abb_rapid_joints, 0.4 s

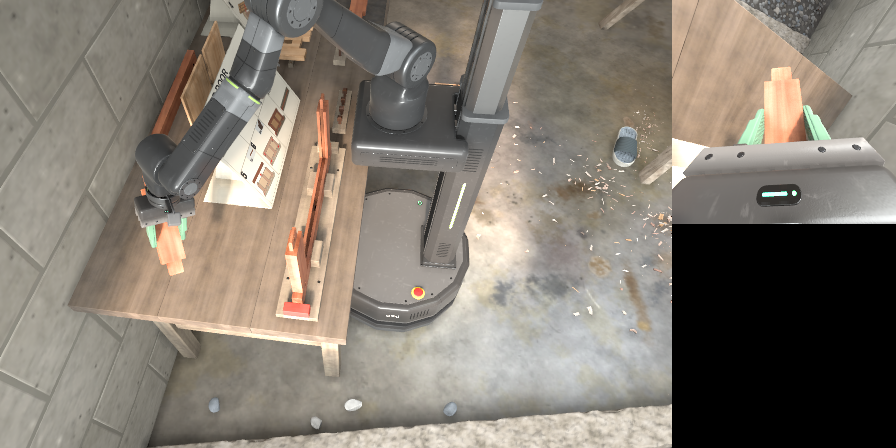R joints -49 55 67 -1 41 103, 548 458 943, 19 20 -96, 78 56 27, 52. Torso joints 527. Base. Camera 98 979 1849, 8 -55 -83, -99 -11 -2
MoveAbsJ [-48.9,55.2,67.4,-0.7,41.1,103.3], vmax, fine, tool0;
g_MoveTo 51.8;
Set_torso [527.1];
Set_base [0.0,0.0,0.0];

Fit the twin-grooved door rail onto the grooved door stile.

MoveAbsJ [-57.3,51.5,77.2,-20.3,39.2,113.4], vmax, fine, tool0;
g_MoveTo 41.9;
Set_base [-0.1,0.0,0.0];
